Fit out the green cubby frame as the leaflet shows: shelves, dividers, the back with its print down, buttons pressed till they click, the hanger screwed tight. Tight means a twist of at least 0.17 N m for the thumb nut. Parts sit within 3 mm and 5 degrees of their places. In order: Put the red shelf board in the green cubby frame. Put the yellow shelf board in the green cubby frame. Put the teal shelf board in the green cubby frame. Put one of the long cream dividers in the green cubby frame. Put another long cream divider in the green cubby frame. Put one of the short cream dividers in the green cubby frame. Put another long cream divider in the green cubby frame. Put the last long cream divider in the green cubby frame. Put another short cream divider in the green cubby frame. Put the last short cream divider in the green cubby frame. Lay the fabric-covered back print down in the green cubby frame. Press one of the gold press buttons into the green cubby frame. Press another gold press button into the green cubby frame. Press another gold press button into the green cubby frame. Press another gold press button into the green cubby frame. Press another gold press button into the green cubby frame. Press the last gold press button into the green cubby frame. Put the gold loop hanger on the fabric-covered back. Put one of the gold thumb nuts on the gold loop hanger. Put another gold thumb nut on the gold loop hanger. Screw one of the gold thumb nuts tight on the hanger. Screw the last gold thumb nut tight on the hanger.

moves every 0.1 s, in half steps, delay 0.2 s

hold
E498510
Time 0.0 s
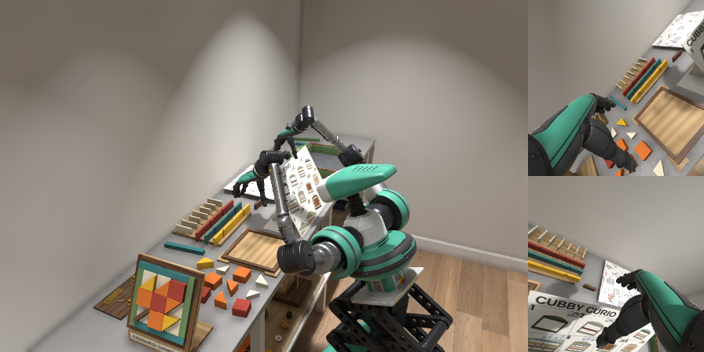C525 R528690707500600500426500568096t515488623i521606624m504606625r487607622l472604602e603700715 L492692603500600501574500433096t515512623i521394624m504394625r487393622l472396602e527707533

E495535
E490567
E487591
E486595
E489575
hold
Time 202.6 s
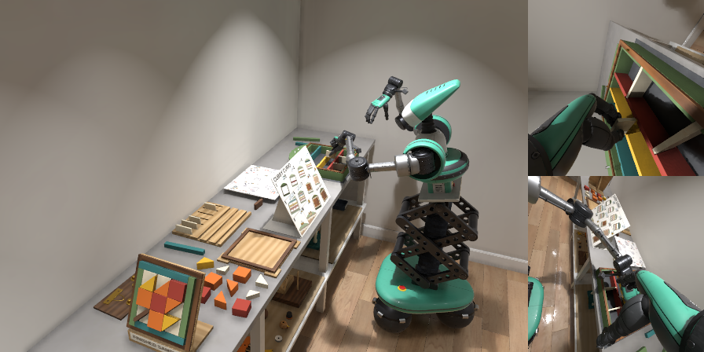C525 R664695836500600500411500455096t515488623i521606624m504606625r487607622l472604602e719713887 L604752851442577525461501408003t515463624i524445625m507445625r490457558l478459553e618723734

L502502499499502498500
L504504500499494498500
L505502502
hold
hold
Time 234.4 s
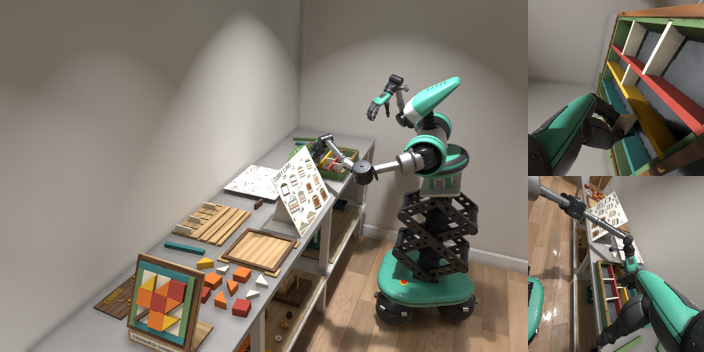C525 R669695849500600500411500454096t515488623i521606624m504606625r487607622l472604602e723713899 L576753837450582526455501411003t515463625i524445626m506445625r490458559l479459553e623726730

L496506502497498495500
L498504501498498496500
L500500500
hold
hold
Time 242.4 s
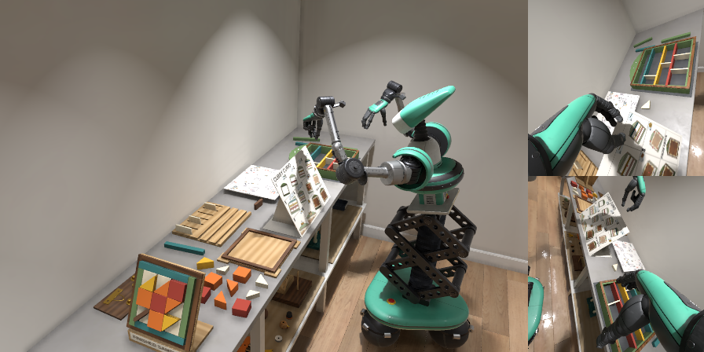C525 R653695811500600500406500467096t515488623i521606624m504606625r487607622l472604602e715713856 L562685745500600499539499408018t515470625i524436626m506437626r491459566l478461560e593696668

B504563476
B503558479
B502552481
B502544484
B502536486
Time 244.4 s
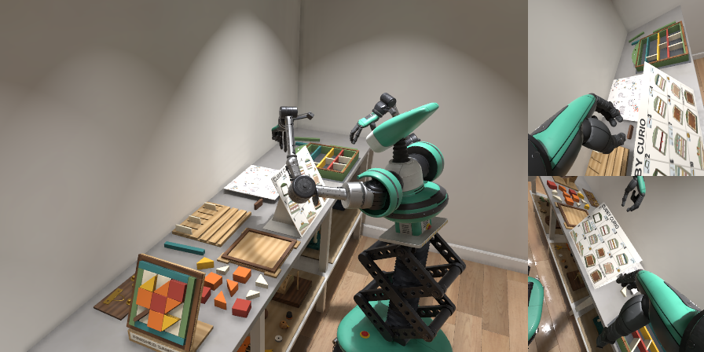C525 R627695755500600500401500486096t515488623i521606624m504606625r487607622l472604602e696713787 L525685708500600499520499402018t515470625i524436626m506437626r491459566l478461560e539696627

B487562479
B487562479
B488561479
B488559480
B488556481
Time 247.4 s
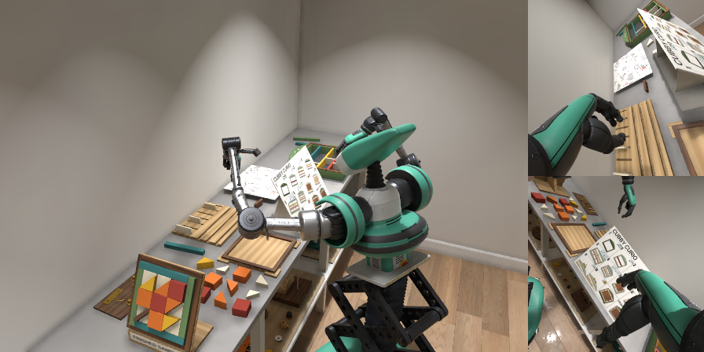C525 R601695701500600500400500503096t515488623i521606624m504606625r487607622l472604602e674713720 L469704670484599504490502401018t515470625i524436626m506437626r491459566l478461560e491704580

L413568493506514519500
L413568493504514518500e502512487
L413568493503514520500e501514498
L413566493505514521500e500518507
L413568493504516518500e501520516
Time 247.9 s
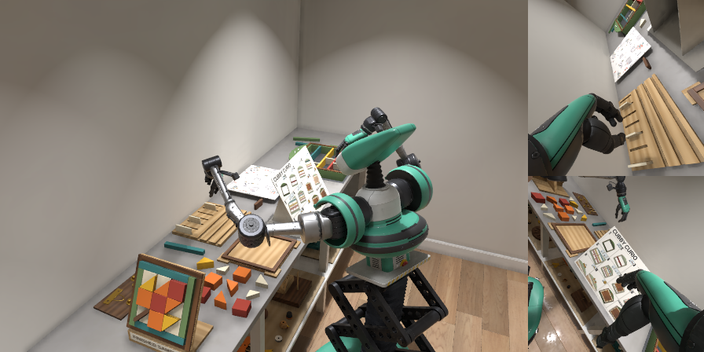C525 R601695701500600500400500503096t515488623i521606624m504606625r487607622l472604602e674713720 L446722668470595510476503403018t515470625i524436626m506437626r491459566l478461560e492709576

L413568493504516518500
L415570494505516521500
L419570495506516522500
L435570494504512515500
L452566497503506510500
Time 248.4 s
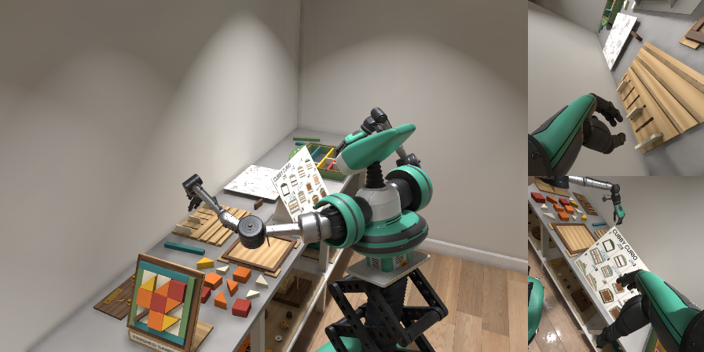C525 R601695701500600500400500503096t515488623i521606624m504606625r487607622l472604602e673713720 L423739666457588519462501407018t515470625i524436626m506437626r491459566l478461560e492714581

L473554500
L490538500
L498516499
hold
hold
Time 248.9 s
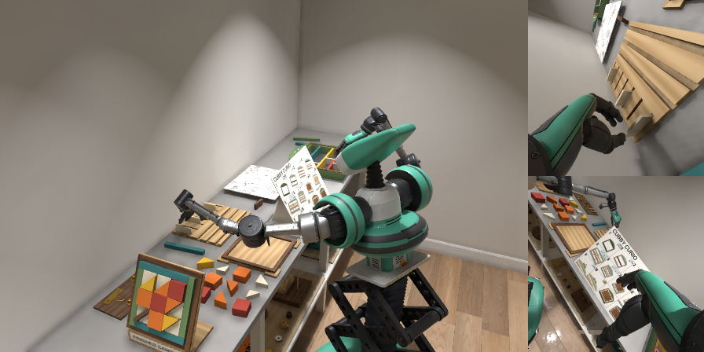C525 R601695701500600500400500502096t515488623i521606624m504606625r487607622l472604602e673713720 L414753666453585522459500409018t515470625i524436626m506437626r491459566l478461560e493718588

L500500500
hold
hold
L500508500
L500518500
L500532500498502499500
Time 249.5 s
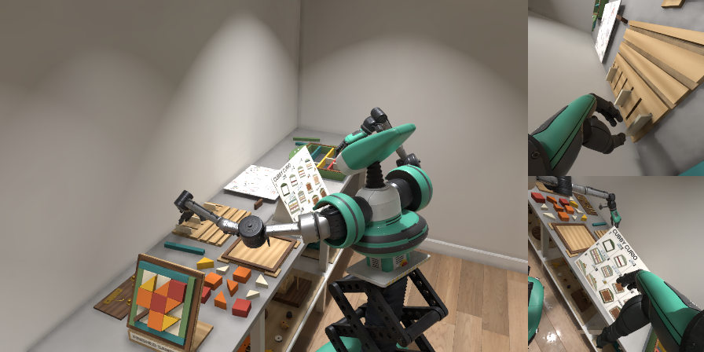C525 R601695701500600500400500502096t515488623i521606624m504606625r487607622l472604602e673713720 L414753666452585522459500409018t515470625i524436626m506437626r491459566l478461560e493718588

L498536499
L498538499
L498534499
L500526500
L502516501
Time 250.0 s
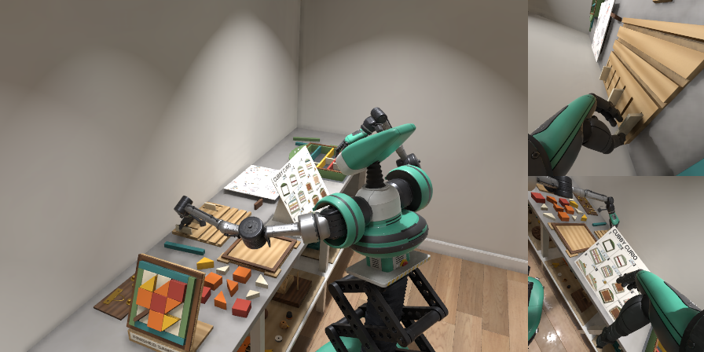C525 R601695701500600500400500502096t515488623i521606624m504606625r487607622l472604602e673713720 L414761666453586522458500409018t515470625i524436626m506437626r491459566l478461560e493721590

L502508501
hold
hold
Lt500496500i500504500m500504500
Lt500493500i500506500m500506500
Li500507500m500506500
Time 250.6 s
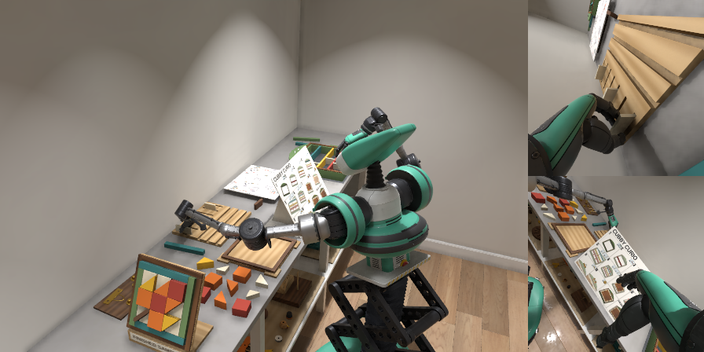C525 R602695701500600500400500502096t515488623i521606624m504606625r487607622l472604602e673713720 L414764666453585522458500409018t515470625i524437626m506437626r491459566l478461560e494722590

Lt500494499i500507499m500506499
Lt500494499i500507499m500506499
Lt500498499i500504499m500501499
Lt501494498i499503499m500502499l500500499
Lt501489496i499504498m500503498r499500497l501500497
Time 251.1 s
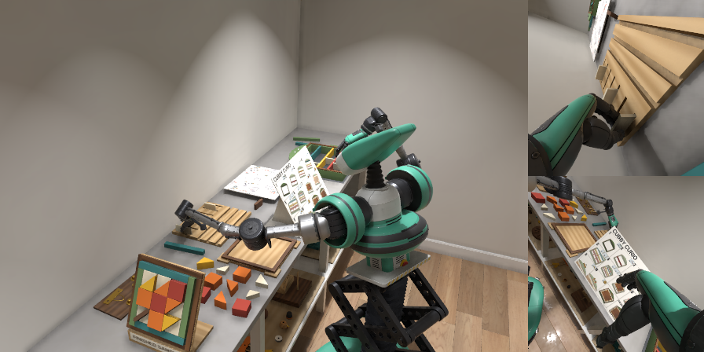C525 R602695701500600500400500503096t515488623i521606624m504606625r487607622l472604602e673713720 L414764666453585522458500409004t515464625i524445626m506444626r491459566l478461560e494722590

Lt501490497
Li499505498m500504498r500500497l501499497
Lr500500497l501499497
hold
Lr500500497l500500498
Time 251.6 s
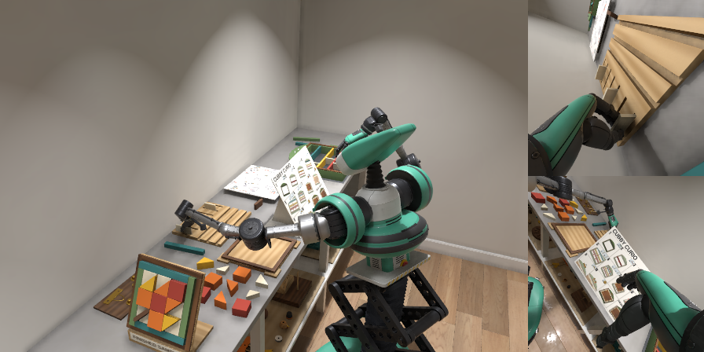C525 R602695701500600500400500502096t515488623i521606624m504606625r487607622l472604602e673713720 L414764666453586522458500409003t515462624i524445626m507444625r490459562l479460556e494722590

hold
L500500497r500499497l500500498
L500494497
L500480497
L498458499t501494498i499504499m499503499r500499499l500499499
L506436499
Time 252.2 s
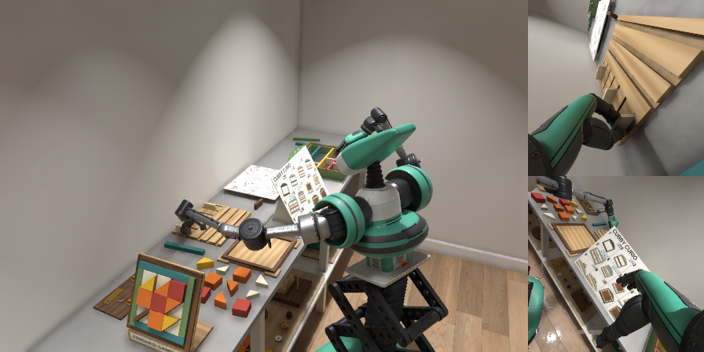C525 R601695701500600500400500502096t515488623i521606624m504606625r487607622l472604602e673713720 L414764666453586522458500409003t515462624i524445626m507444625r490459558l479460553e493722590

L517418500r500499500l500499500e495472474
L536408502500496497500e492470460
L555408503498490489500
L569410504496486482500
L576412504496486482500t501492498r500500501
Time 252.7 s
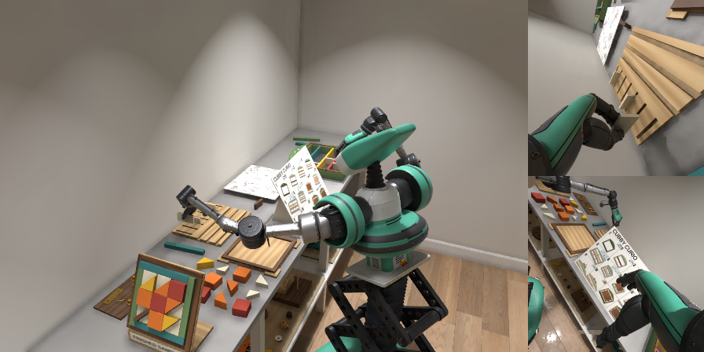C525 R601695701500600500400500502096t515488623i521606624m504606625r487607622l472604602e673713720 L419746666454586521460500409003t515463624i524445626m506444625r490458557l478459552e492717585

L580414506496486482500
L581414505496486482500t501490497i499505498m500504498r499500499
L581414505496486482500t501491497l500499499
L581412505497486483500r500499498
L580412506497486483500
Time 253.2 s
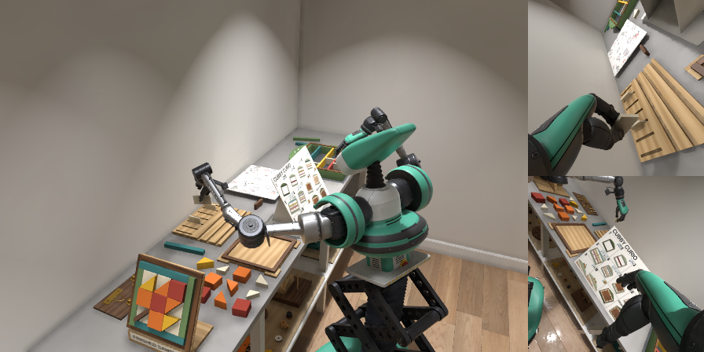C525 R601695701500600500400500502096t515488623i521606624m504606625r487607622l472604602e674713720 L439724667465593512472502404003t515463624i524445626m506444625r490458558l478459552e492711577

L578414505497486483500e499468512
L578414505496488482500
L581414505496488482500
L581414505496486482500
L580414506497486483500t501494498i499503499m500503499
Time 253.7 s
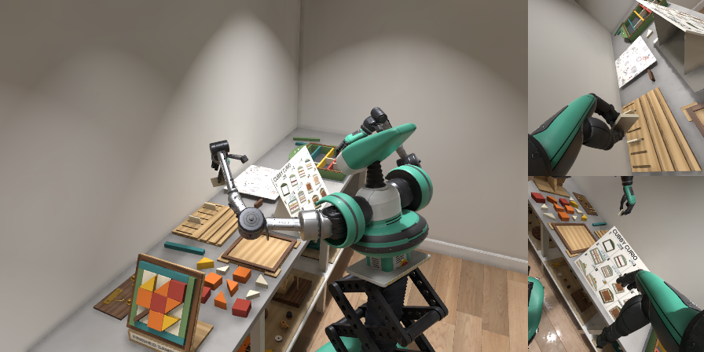C525 R601695701500600500400500502096t515488623i521606624m504606625r487607622l472604602e674713719 L459702669478597507484503401003t515463624i524445626m506445625r490457556l478458551e492704579

L578414505497486483500t501493498i499504499r500501501
L579414504497486483500l501501501
L578416502495488484500
L574420504496488485500r500500501e513448539
L564432505497490488500l500500501e514456532
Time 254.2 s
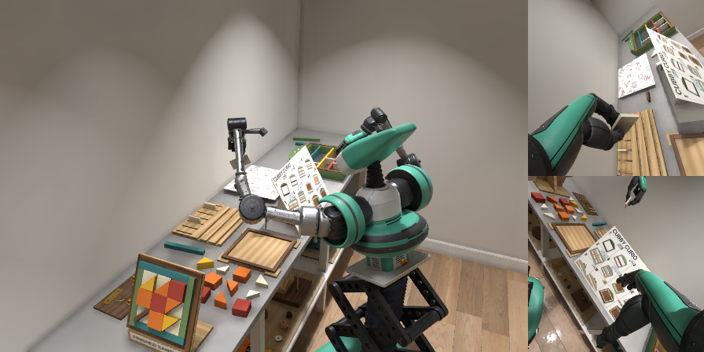C525 R601695701500600500400500502096t515488623i521606624m504606625r487607622l472604602e674713719 L480681670491600503497502400003t515463624i524445626m506444625r490458557l478459552e492695588

L545452503497492490500e513466522
L526472502499496494500
L510488500500498497500
hold
hold
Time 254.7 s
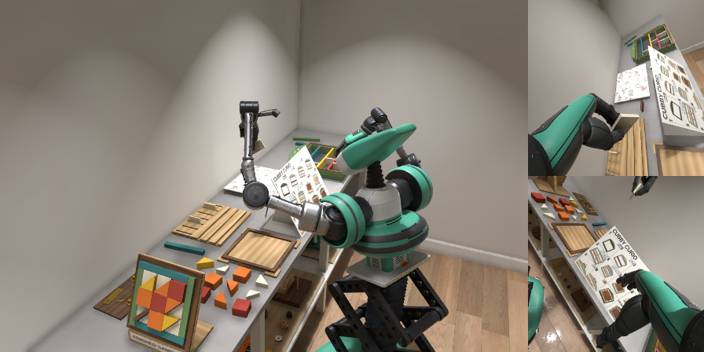C525 R602695701500600500400500502096t515488623i521606624m504606625r487607622l472604602e674713720 L492668671500600500504500400003t515463624i524445626m506444625r490458558l478459553e495685595

hold
B500498500
B502491502
B504481504
B507471505
B509461506
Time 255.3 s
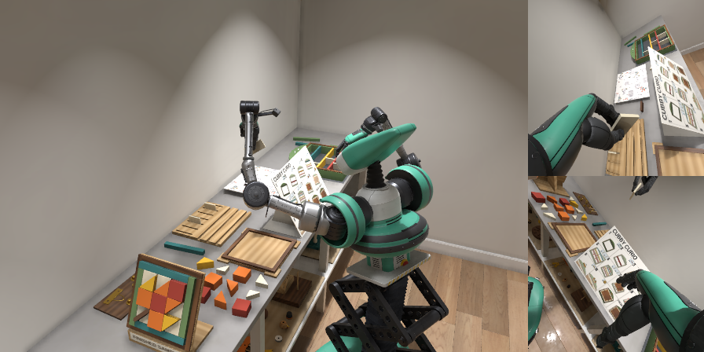C525 R602695702500600500400500502096t515488623i521606624m504606625r487607622l472604602e674713721 L493668671500600500504500400003t515463624i524445626m506444625r490458558l478459553e496685597

B511452508
B512445510
B514439511
B515434512
B516430513
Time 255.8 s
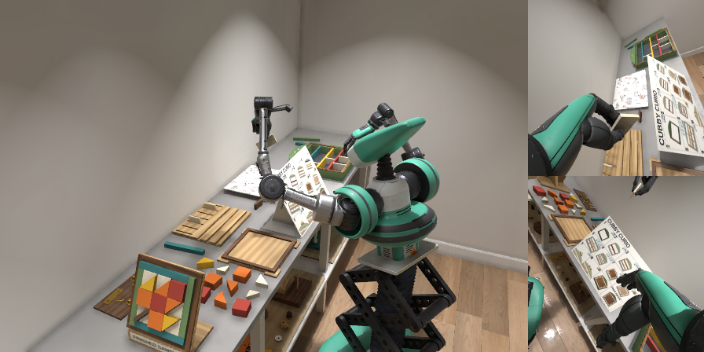C525 R615695720500600500400500499096t515488623i521606624m504606625r487607622l472604602e685713738 L507668686500600500507500400003t515463624i524445626m506444625r490458558l478459553e510685610

B516428513
B516428513
B516430512
B515434511
B514438511
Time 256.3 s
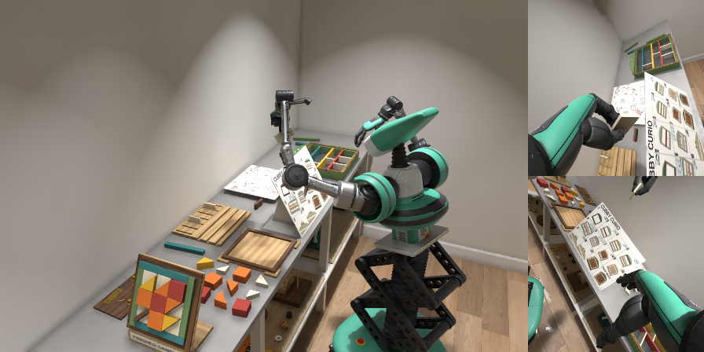C525 R633695748500600500400500495096t515488623i521606624m504606625r487607622l472604602e702713768 L527667709500600500511500401003t515463624i524445626m506444625r490458558l478459553e533685632

B512444510
B511452509
B509461507
B507470505
B504480503
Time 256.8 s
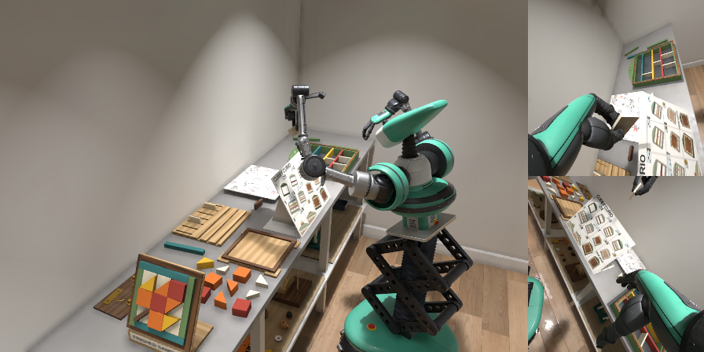C525 R647695771500600500400500491096t515488623i521606624m504606625r487607622l472604602e715713795 L542667729500600500515500401003t515463624i524445626m506444625r490458558l478459553e552685653

B502491502
B501493501
L496500493501500499500 B501488502
B502477504
B504467505
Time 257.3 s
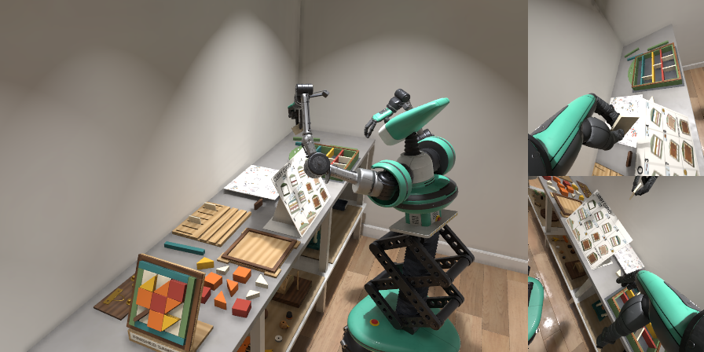C525 R650695776500600500400500491096t515488623i521606624m504606625r487607622l472604602e719713803 L545668733500600500516500401003t515463624i524445626m506444625r490458558l478459553e557685659

B505457506
Lt500494498 B505449508
B506442509
B507436510
B507432511
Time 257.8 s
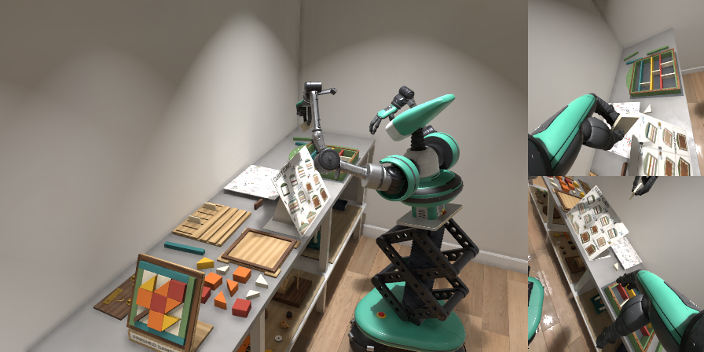C525 R661695792500600500401500488096t515488623i521606624m504606625r487607622l472604602e728713818 L557668746500600500518500402003t515463624i523445626m506444625r490458558l478459553e569685671

B507429512
B508428511
B508428511
B508430511
B507434510
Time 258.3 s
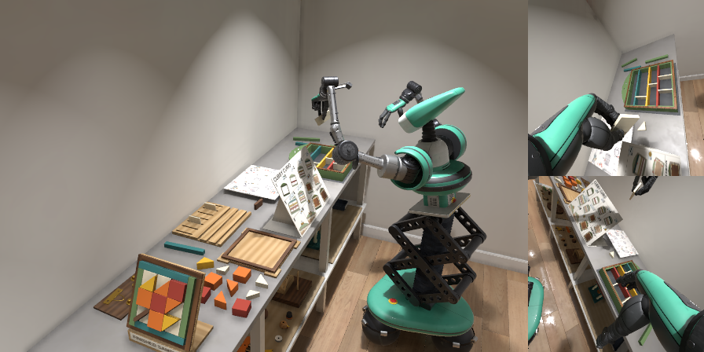C525 R680695818500600500401500485096t515488623i521606624m504606625r487607622l472604602e745713846 L578667769500600500522500402003t515463624i523445626m506444625r490458558l478459553e592685693

B506440509
B505447508
B505455507
B504464506
B503474504
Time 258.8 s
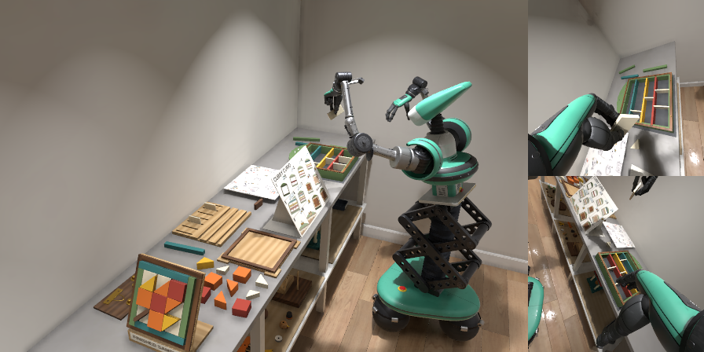C525 R695695842500600500402500481096t515488623i521606624m504606625r487607622l472604602e760713873 L595667789500600500525500403003t515463624i523445626m506444625r490458558l478459553e612685715

B502485503
hold
hold
hold
hold
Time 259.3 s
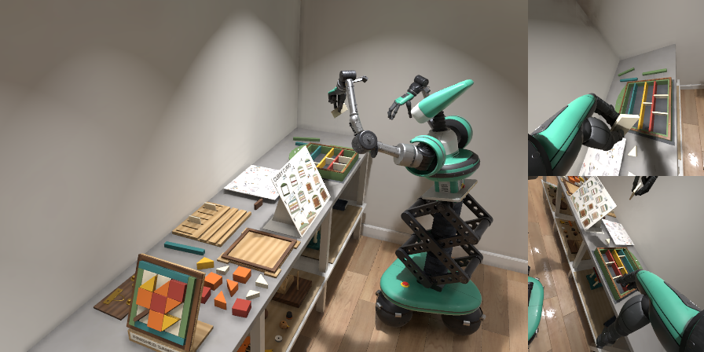C525 R699695849500600500402500480096t515488623i521606624m504606625r487607622l472604602e765713883 L599668795500600500526500403003t515463624i523445626m506444625r490458558l478459553e619685723

hold
hold
hold
hold
L501510510500502503500
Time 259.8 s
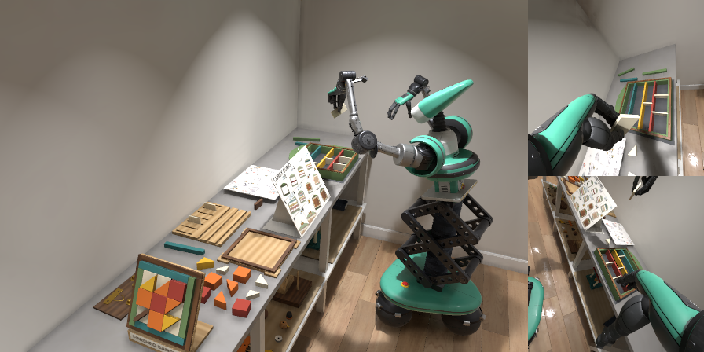C525 R699695849500600500402500480096t515488623i521606624m504606625r487607622l472604602e765713883 L599668795500600500526500403003t515463624i523445626m506444625r490458558l478459553e619685723

L502522527501506504500
L502542551501512510500
L501558568502516514500
L501570581504520517500
L500574585504520517500t502492498
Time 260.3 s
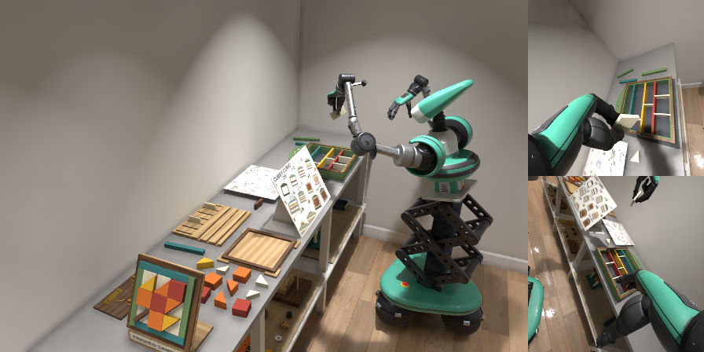C525 R699695849500600500402500480096t515488623i521606624m504606625r487607622l472604602e765713883 L599674802495600500520501402003t515463624i523445626m506445625r490458558l478459553e618687724

L501574587506520519500m500504498
L502576588504520520500t502491498r499500499l500500499
L502576588506520519500i499505498
L501576587504520517500t501491497r500499498l500499499e501528531
L501576587504520517500m499504498
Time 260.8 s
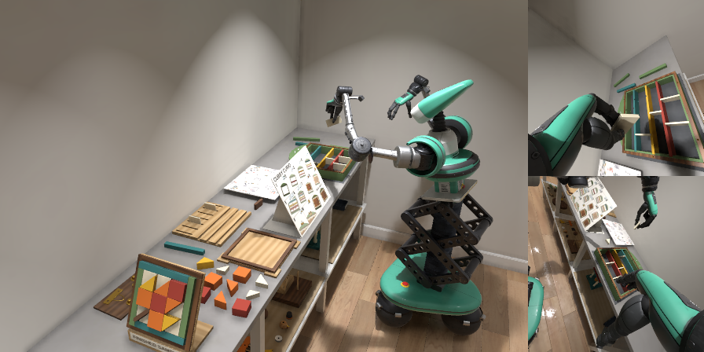C525 R699695849500600500402500480096t515488623i521606624m504606625r487607622l472604602e765713883 L598692824480598505502506400003t515463625i524445626m507445625r490458558l478459552e617697731

L501574587504522520500
L501576587504522520500
L501576587506520519500
L499576585506520519500
L499576585506520519500
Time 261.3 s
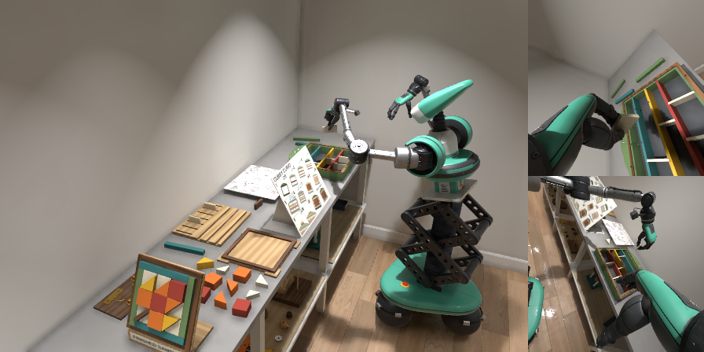C525 R699695849500600500402500480096t515488623i521606624m504606625r487607622l472604602e765713883 L598712846466593513482507402003t515463624i523445626m506445625r490457556l478458551e618704741

L498576586504520520500
L499576588504520520500
L500576582504522520500
L499576575506522522500
L499574557505516515500
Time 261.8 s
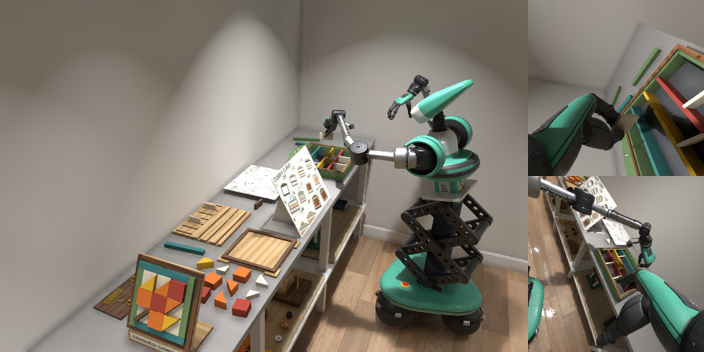C525 R699695849500600500402500480096t515488623i521606624m504606625r487607622l472604602e765713883 L597731869455586523464506407003t515463624i523445626m506445625r490457556l478458551e622712756

L499566538e519518528
L497548518
L497530505
L500514500t500493498i500504499m500503499
Lt500494499i500503499m500502499r500501501l501501500
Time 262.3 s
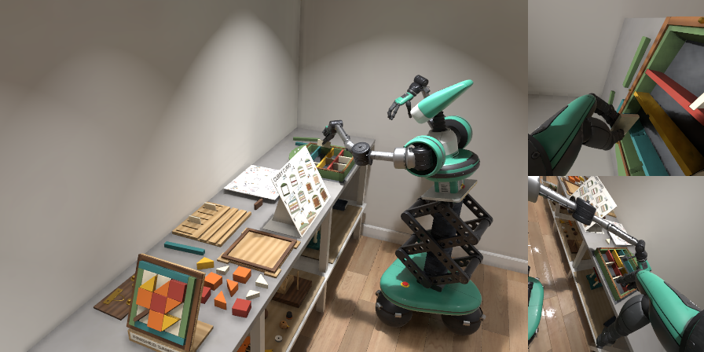C525 R699695849500600500402500480096t515488623i521606624m504606625r487607622l472604602e765713883 L597747880450582529455504411003t515463624i523445626m506445625r490457556l478458551e628717765

Ll501501501
Lr500501501
Lt501493498
L500502500501498502500
L501508502501494504500
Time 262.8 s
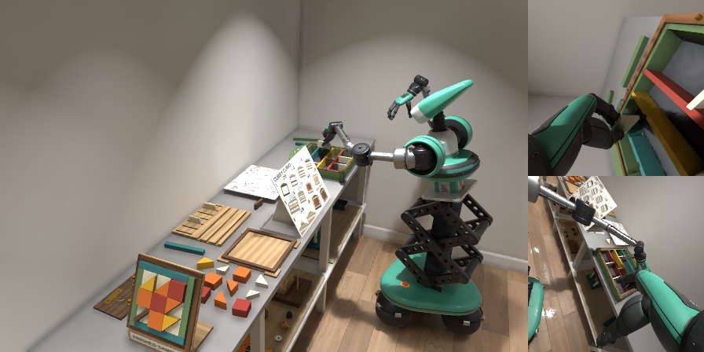C525 R699695849500600500402500480096t515488623i521606624m504606625r487607622l472604602e765713883 L597748880450582529455504411003t515463625i524445626m506444625r490458557l479459552e628718765

L501514502501492504500
L503516503503492503500
L501514502503492503500
L503510500501496504500
L502506499501500504500
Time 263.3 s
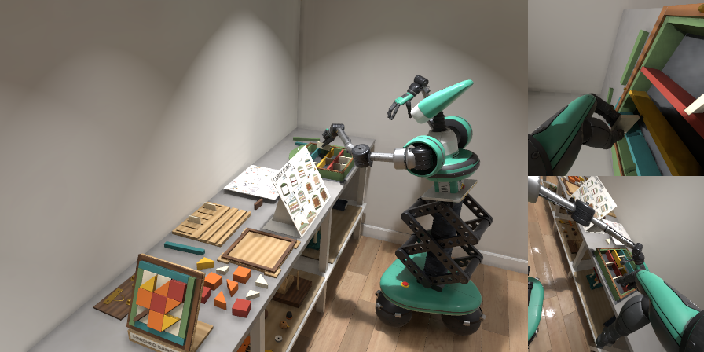C525 R699695849500600500402500480096t515488623i521606624m504606625r487607622l472604602e765713883 L597751880447580527460505409003t515463625i524445626m506444625r490458558l479459552e628719764

L499504496501506502500
L497502497500508500500
L496500495500508500500
L500500497500504497500
L502502499499498496500
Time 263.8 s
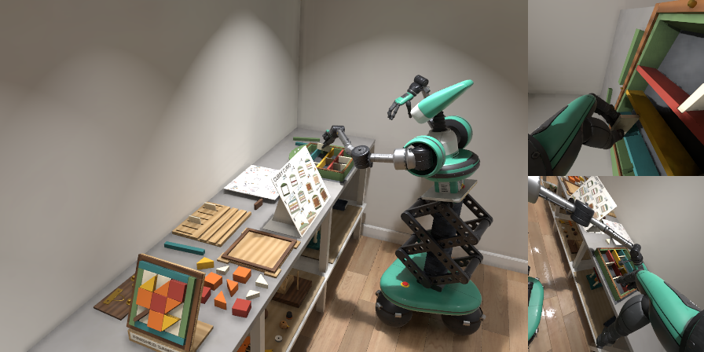C525 R699695849500600500402500480096t515488623i521606624m504606625r487607622l472604602e765713883 L597752880446579529457504410003t515463625i524445626m506444625r490458558l479459552e628721763

L504504502498496494500
hold
hold
hold
L498500501496498498500
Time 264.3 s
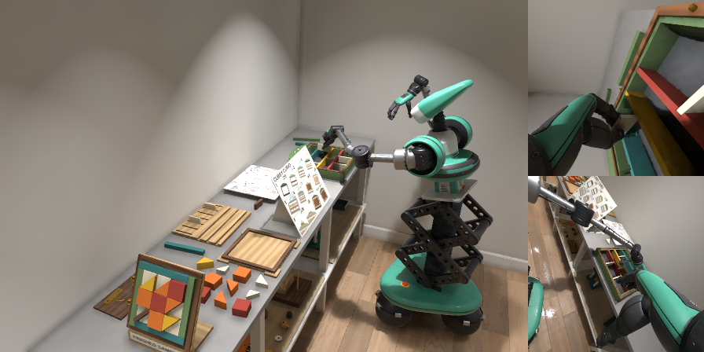C525 R699695849500600500402500480096t515488623i521606624m504606625r487607622l472604602e765713883 L597753880448581528458505409003t515463625i524445626m506444625r490458558l479459552e628721764

L498500501493498495500
L500500503495500494500
L498500501498502494500
L500500500499504496500
L500500500499504496500
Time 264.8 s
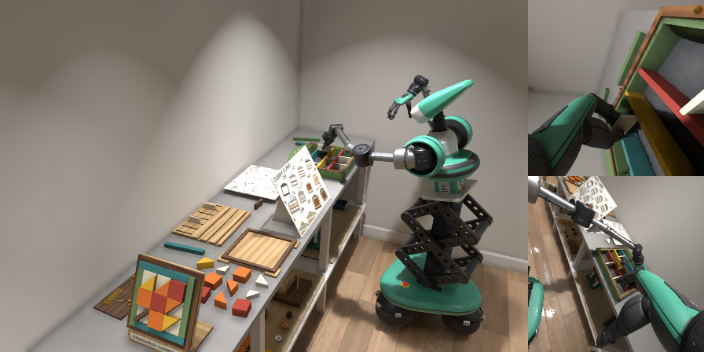C525 R699695849500600500402500480096t515488623i521606624m504606625r487607622l472604602e765713883 L597753880451583525459503409003t515463625i524445626m506444625r490458558l479459552e630720766

L498504501496500495500
L497506503496498495500
L498504501499498496500
hold
hold
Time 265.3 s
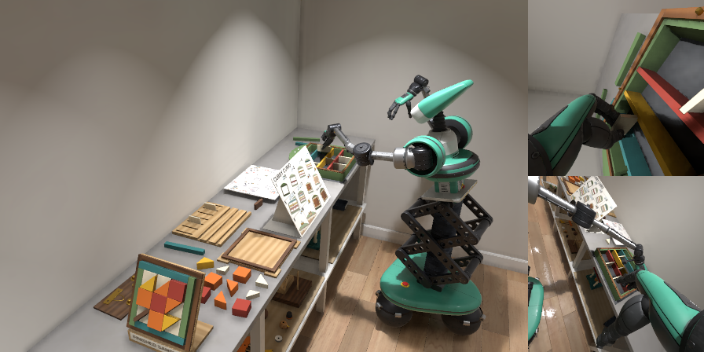C525 R699695849500600500402500480096t515488623i521606624m504606625r487607622l472604602e765713883 L597755880454586524458503409003t515463625i524445626m506444625r490458558l479459552e631719769

L499504498504500499500
L499510498509502498500
L499520498
L499526498
L500528500
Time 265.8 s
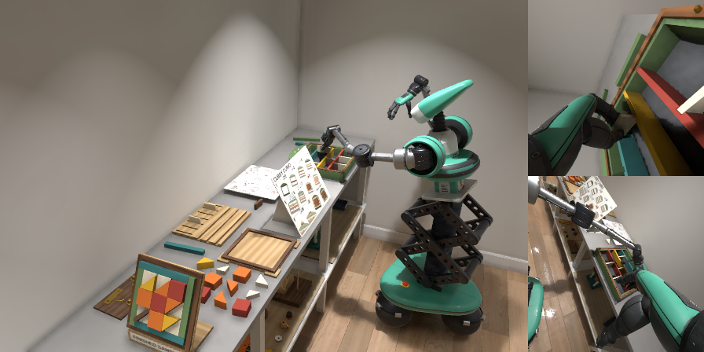C525 R699695849500600500402500480096t515488623i521606624m504606625r487607622l472604602e765713883 L597756880456585527458507410003t515463625i524445626m506444625r490458558l479459552e631721767

L502528499
L500522500
L499516498
L500508500
hold
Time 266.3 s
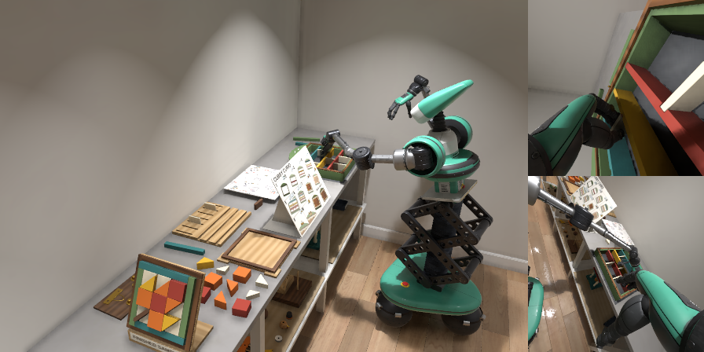C525 R699695849500600500402500480096t515488623i521606624m504606625r487607622l472604602e765713883 L596763880456585527457507410003t515463625i524445626m506444625r490458558l479459552e631724767

Lt502493498i499505498r500500501l500500501
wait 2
Lt501496499i499502499m500502499
Lt499500500i500500501m500500501r500500499l500500499
Lt500501500i500499500m500499500
Lt500502500i500498500m500498500
Lt500502499i500498499m500497499
Lt500503500i500497500m500497500
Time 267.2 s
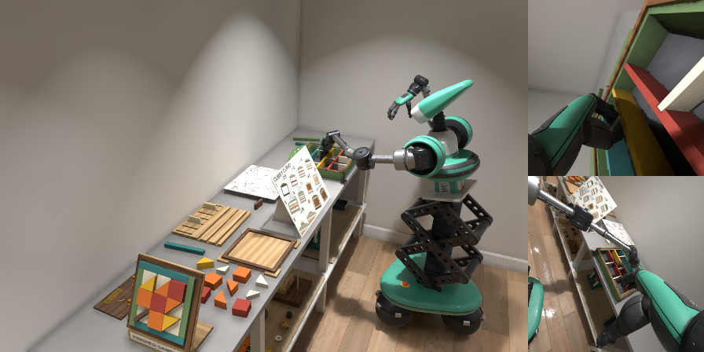C525 R699695849500600500402500480096t515488623i521606624m504606625r487607622l472604602e765713883 L596763880456585527457507410006t514464625i524444626m506443626r490458558l478459552e631724767

Lt500506500i500493500m500495500r500501502l500500502
Lt501504500r500501504l500500503
Ll501501503
Li499499500l500501502
Lr500500502l500500502
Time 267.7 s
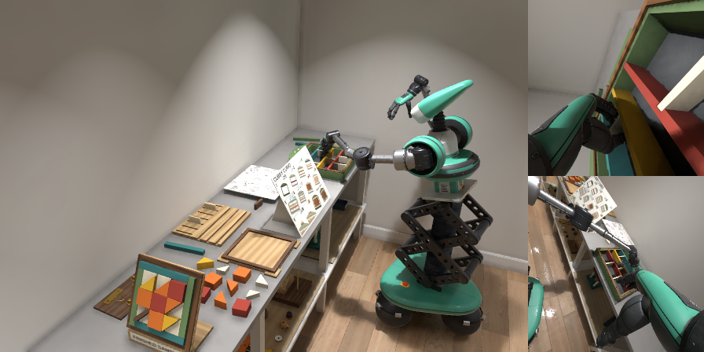C525 R699695849500600500402500480096t515488623i521606624m504606625r487607622l472604602e765713883 L596763880456585527457507410018t515470625i524437626m506437625r490459561l478459555e631724767

Ll500500502
L500496500r500500502
Lr500500502l500500502
Lr500500502
L502498499l501500501
L502488499r500501502l501501501
L500474497
